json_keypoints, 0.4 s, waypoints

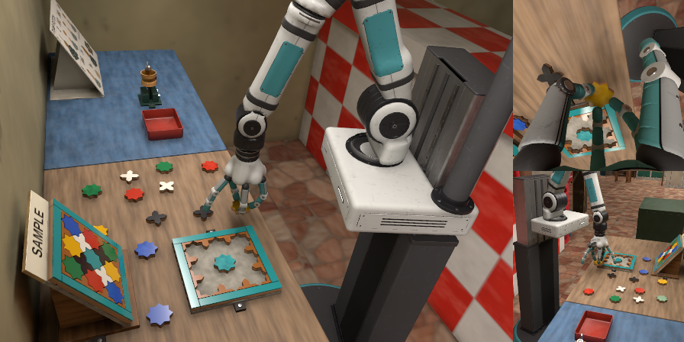R 374 -3 71, 0 -1 -100, -58 81 -1, 34, tips 0 -23 146, 91 -30 144, 16 20 147, -17 20 147, -91 -30 144. Base. Camera 463 877 814, -11 -80 -58, -99 6 10
{"arm": {"points": [374.0, -2.6, 190.8, 389.5, -25.3, 71.0, 358.3, 18.5, 70.7], "thumb": [0.0, -23.1, 145.8], "index": [91.1, -29.7, 144.5], "middle": [16.5, 19.6, 146.7], "ring": [-16.8, 20.0, 146.8], "little": [-91.4, -30.0, 143.7]}, "base": [0.0, 0.0, 0.000]}

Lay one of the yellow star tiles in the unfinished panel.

{"arm": {"points": [363.4, 93.6, 190.7, 375.4, 78.2, 70.7, 351.8, 109.1, 70.6], "thumb": [0.0, -17.0, 142.8], "index": [90.6, -29.7, 145.0], "middle": [10.5, 14.6, 143.7], "ring": [-9.7, 14.0, 143.8], "little": [-89.4, -29.0, 144.7]}}
